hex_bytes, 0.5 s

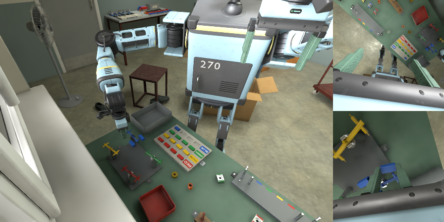R -214 658 612, 0 100 0, -39 0 92, 33. L 246 171 392, 0 100 1, -96 0 29, 110. Base. Camera 1509, 0 64 77, 100 -1 0

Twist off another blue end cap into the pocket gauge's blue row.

5E47706917ED7F2706C91800800800800800800000800800800
